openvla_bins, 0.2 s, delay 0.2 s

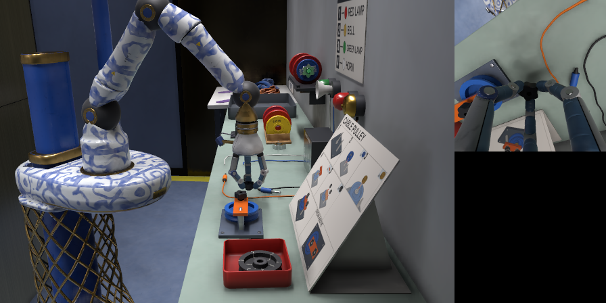R 61 89 1242, 4 96 27, 87 -17 46, 25, tips 0 -20 146, 17 10 146, -19 11 146. Base. Camera 1345, -3 -96 -27

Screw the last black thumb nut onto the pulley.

126 119 111 126 81 114 19 128 128 128 128 128 128 128 128 128 128 128 128
